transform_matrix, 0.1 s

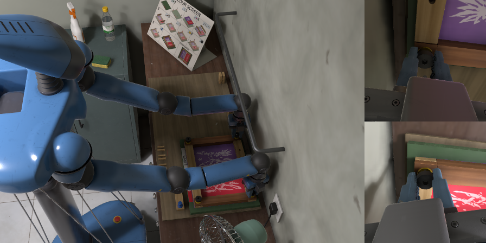R 721 -157 79, 0 0 -100, -96 -29 0, 23. L 723 148 79, 0 0 -100, -100 6 0, 23. Base. Camera 329 -935 1547, 8 63 -77, 99 -13 0
right matrix: 0.285 -0.958 -0.001 0.721 -0.958 -0.285 0.005 -0.157 -0.005 0.000 -1.000 0.079; gripper: 0.023
left matrix: -0.064 -0.998 -0.001 0.723 -0.998 0.064 0.000 0.148 0.000 0.001 -1.000 0.079; gripper: 0.023
base: 0.000 0.000 0.000

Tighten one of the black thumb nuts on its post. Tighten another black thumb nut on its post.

right matrix: 0.097 -0.995 -0.001 0.722 -0.995 -0.097 0.005 -0.158 -0.005 0.000 -1.000 0.080; gripper: 0.033
left matrix: -0.253 -0.967 -0.001 0.723 -0.967 0.253 0.001 0.149 0.000 0.002 -1.000 0.079; gripper: 0.033
